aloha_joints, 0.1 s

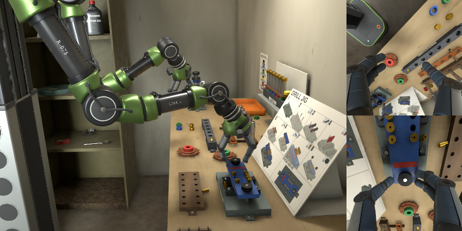R joints -17 18 77 -13 -57 -160, 630 -77 83, 1 0 -100, -100 0 -1, 43, tips 0 -31 146, 12 30 147, -12 30 146. L joints 5 -1 122 -21 -86 -151, 482 298 201, 0 0 -100, 77 64 0, 78, tips 0 48 146, 12 -47 147, -12 -47 147. Torso joints 766. Base. Camera 410 -1038 531, 2 96 -29, 100 -3 -4
[0.091, -0.017, 2.124, -0.372, -1.501, -2.627, 0.62, 0.000, 0.048, 0.146, 0.012, -0.047, 0.147, -0.012, -0.047, 0.147, -0.293, 0.317, 1.343, -0.225, -0.986, -2.791, 0.34, 0.000, -0.031, 0.146, 0.012, 0.030, 0.147, -0.012, 0.030, 0.146, 0.766, 0.000, 0.000, 0.000]

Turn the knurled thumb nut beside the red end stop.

[0.091, -0.017, 2.123, -0.372, -1.501, -2.627, 0.62, 0.000, 0.048, 0.146, 0.012, -0.047, 0.147, -0.012, -0.047, 0.147, -0.292, 0.317, 1.342, -0.225, -0.987, -2.791, 0.30, 0.000, -0.027, 0.146, 0.012, 0.026, 0.147, -0.012, 0.026, 0.146, 0.766, 0.000, 0.000, 0.000]
